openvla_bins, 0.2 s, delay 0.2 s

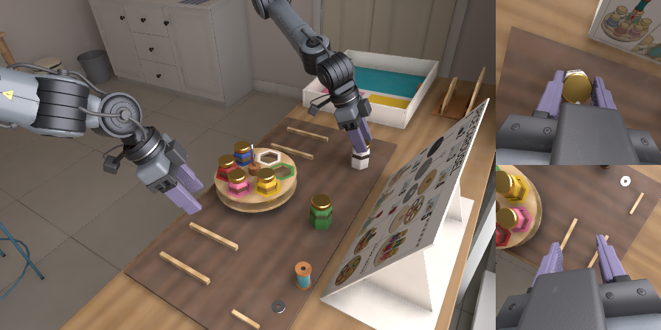R -105 59 674, 52 66 55, 5 61 -79, 50. L 302 -59 927, 46 80 40, -44 59 -67, 42. Base. Camera 1402, -10 -78 -62

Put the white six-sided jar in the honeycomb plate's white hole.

128 128 128 128 128 128 136 108 118 119 130 145 142 78 128 128 128
